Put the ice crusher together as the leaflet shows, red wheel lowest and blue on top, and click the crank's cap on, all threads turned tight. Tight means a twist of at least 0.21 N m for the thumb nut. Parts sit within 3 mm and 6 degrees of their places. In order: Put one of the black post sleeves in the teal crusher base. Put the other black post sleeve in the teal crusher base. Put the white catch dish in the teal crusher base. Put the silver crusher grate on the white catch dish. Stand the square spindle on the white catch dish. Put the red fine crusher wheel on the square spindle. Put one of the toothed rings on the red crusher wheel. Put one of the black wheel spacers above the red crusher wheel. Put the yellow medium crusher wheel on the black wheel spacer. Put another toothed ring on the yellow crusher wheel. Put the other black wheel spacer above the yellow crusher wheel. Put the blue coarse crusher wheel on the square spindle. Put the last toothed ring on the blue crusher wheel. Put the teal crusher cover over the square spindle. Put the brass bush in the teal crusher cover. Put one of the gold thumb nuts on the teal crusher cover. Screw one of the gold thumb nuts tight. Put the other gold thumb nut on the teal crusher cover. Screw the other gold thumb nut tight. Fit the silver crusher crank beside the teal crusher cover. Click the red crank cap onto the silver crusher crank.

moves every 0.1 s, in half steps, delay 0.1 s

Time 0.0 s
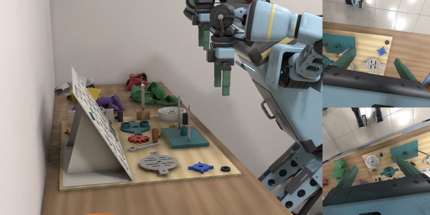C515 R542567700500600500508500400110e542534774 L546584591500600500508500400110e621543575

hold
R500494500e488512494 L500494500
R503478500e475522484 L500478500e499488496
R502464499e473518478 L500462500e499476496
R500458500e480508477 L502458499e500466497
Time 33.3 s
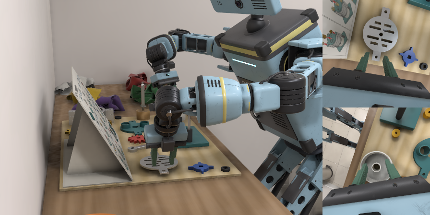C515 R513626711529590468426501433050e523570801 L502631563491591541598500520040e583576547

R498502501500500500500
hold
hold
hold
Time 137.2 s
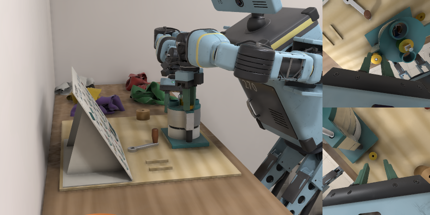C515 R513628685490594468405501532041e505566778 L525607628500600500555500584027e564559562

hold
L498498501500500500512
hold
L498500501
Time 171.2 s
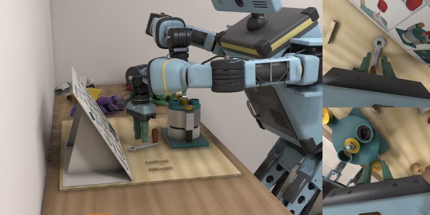C515 R518608665500600500405500532027e499548740 L484633621500600500441500581031e549571581

R501500502502548499500e504486499
R500500500500592500500
R501500502500612500500e508474501
R501500502499616498500
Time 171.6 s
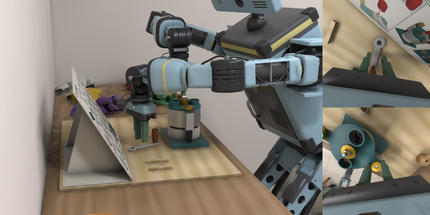C515 R518608665500600500422500563027e500546740 L484633621500600500441500581031e549571580

R503500500499618498500e510474500
R502500499499616498500
R502500499499616498500e512474499
R502500499499616498500 L500500500
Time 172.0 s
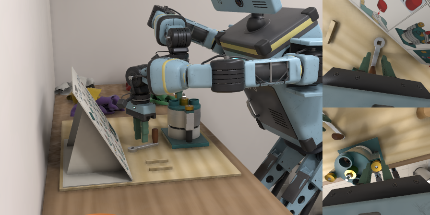C515 R518608665500600501498499600027e502540739 L484633621500600500441500581031e549571580

R502500499497616500500e513472498
R503500498497616500500
R502500496497616500500e516468495
R502500496497616500500
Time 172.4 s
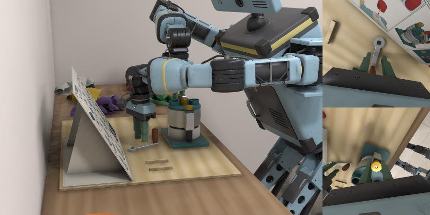C515 R518608665500600501575499566027e505534739 L484632621500600500441500581031e549571581

R502500496497616500500e519468496
R499500496497616500500
R499500496498616501500e524464489
R499500496498616501500
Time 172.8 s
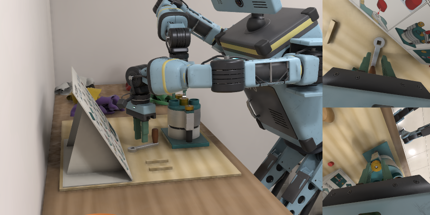C515 R518608665501600501599500484027e509528737 L484633621500600500441500581031e549571581

R499500496498616501500e529462488
R499500496498616501500
R499500496498616501500e535460484
R498500497498616501500
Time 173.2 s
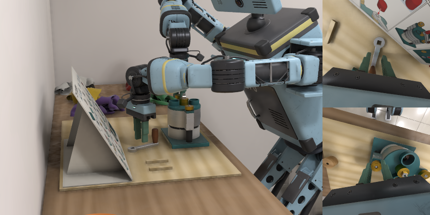C515 R518608665501600501552500414027e515520735 L484633621500600500441500581031e549571580

R498500497498616501500e540458477
R498500497498616501500e533468480
R498500497498616501500e517486490
R498500497498608501500
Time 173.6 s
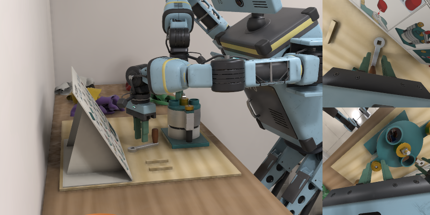C515 R518608665501600501468501405027e522512730 L484632621500600500441500581031e549570581

R498500497498568501500
R499500498498524501500
hold
hold
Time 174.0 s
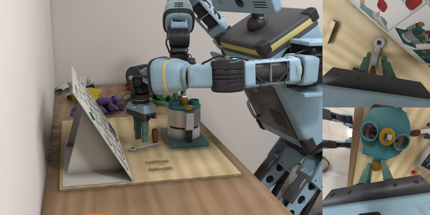C515 R518608665501600500425501434027e523511730 L484633621500600500441500581031e549571581

R499500498498500501512
hold
hold
hold
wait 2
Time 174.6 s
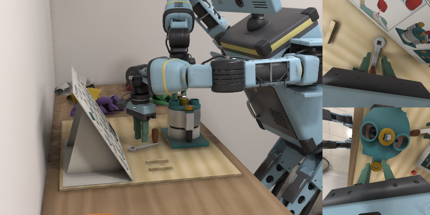C515 R518608665500600500425500434038e523511730 L484633621500600500441500581031e549571580

R500500500500492500500e488510507
R501500502500452500500e444552529
R501502502501408502500e409598546
R497502502501390502500e413614541
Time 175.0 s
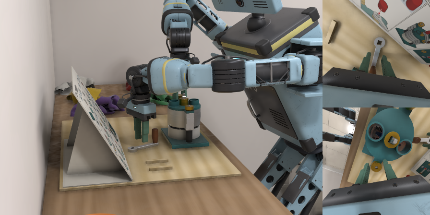C515 R518608665500600500443500418039e518516733 L484632621500600500441500581031e549571581

R496502501500388500500
R497500500500388500500
R502500499501386502500
R503500500501386502500e487528502
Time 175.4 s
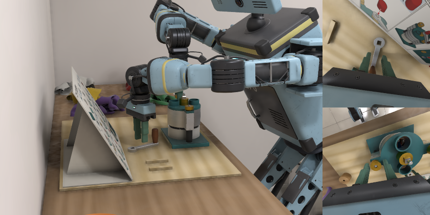C515 R518608665500600500524500403039e505534739 L484633621500600500441500581031e549571581

R500500500501388502500
R500500500500386500500e490524503
R500500500500386500500
R500500500501386502500
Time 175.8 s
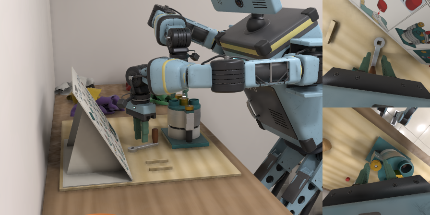C515 R518608665500600500589500455039e502540740 L484632621500600500441500581031e549571580

R500502500501386502500e492522499
R500502500502386499500
R501500502502386499500e493520500
R500502500500386500500
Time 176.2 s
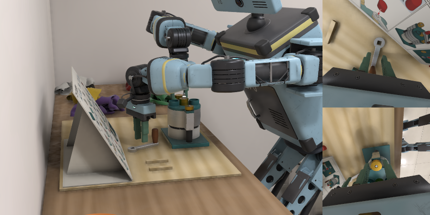C515 R518608665501600500592499538039e500546740 L484633621500600500441500581031e549571580

R500500500500386503500e494518502
R500500500501388502500
R500500500500388500500e496516501
R500500500500386500500
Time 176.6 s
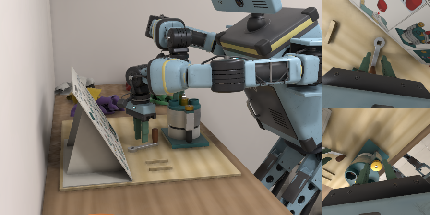C515 R518608665500600500533500595039e499550740 L484633621500600500441500581031e549571581

R500500500500386500500
R500500500500386500500e496518498
R500500500501394502477
R500500500500434500500
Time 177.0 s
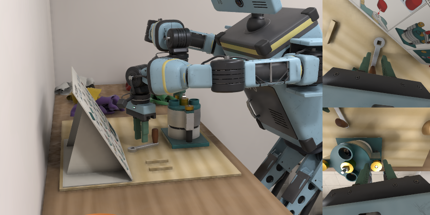C515 R518608665500600500450500587039e498555739 L484633621500600500441500581031e549571581

R500502500500476500500
hold
R500502500500508500500
R500502500500546500500e503488500
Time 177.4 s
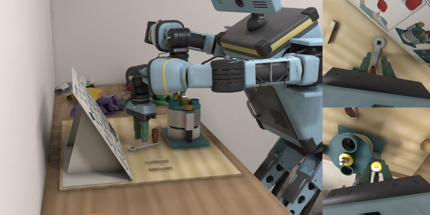C515 R518608665500600500435500576027e497556739 L484633621500600500441500581031e549571581

R500502500500588500500
R500502500500610500500
R500502500500612500500e504482502
R500502500500612500500
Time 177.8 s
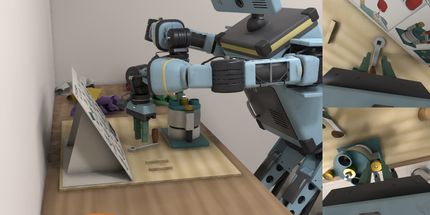C515 R518608665500600500494500600027e498554739 L484633621500600500441500581031e549571580

R500502500500612500500e506478501
R500500500498612501500
R499500498498612501500e507476502
R499500498497612500500
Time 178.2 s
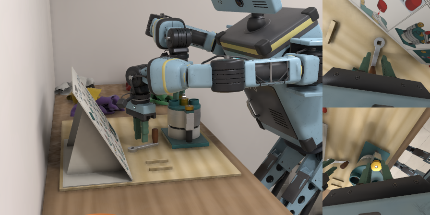C515 R518608665500600501570500571027e499549740 L484633621500600500441500581031e549571581

R499500498498612501500
R499500498498612501500e507480500
R499500498498612501500e510472500
R499500498500612500500
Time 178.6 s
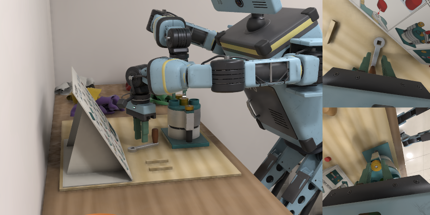C515 R518608665500600500600500496027e501545740 L484633621500600500441500581031e549571581

R499500498498612501500e510474500
R499500498498612501500
R499500498500612500500e512472499
R499500498498612501500
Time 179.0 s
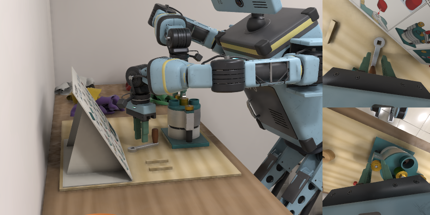C515 R518608665500600501563500423027e503539739 L484633621500600500441500581031e549571581

R499500498498612501500e515470496
R499500498499612498500
R499500498497612500500e516470495
R499500498498612501500
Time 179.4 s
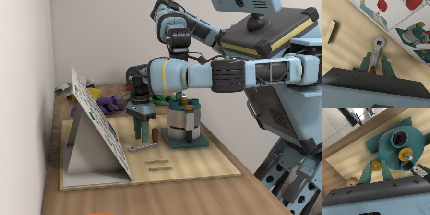C515 R518609665500600500484501401027e505533739 L484633621500600500441500581031e549571581

R499500498498612501500e520468493
R499500498498612501500
R499500498498604501500e523466490
R499500498498564501500
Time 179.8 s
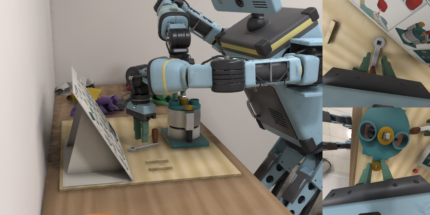C515 R518609665500600501416501445027e509527737 L484633621500600500441500581031e549571581

R499500498498522501500
R499500498498504501500
hold
R499500498498500501512
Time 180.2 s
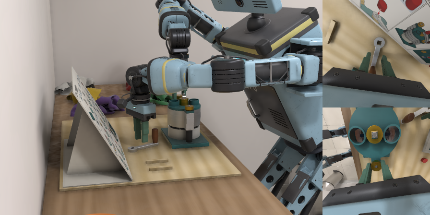C515 R518609665500600500407500462027e511524736 L484633621500600500441500581031e549571581

hold
hold
hold
R500500500500492500500
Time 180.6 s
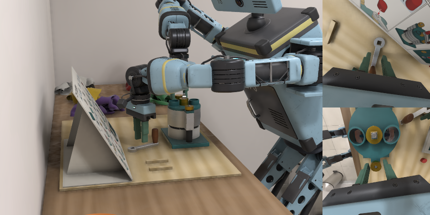C515 R518609665500600500407500462039e511524736 L484633621500600500441500581031e549571581

R500500500500452500500
R500500500500410500500e483526508
R500500500501392502500
R500500500501390502500
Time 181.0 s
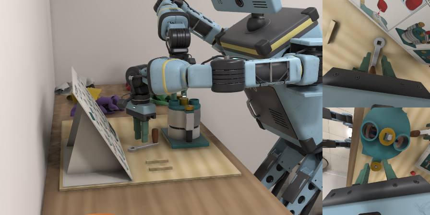C515 R518609665500600500433500426039e509527737 L484633621500600500441500581031e549571581

R501502502500388500500e482532506
R500502500500386500500
R500500500501388502500
R500500500501388502500e487526502
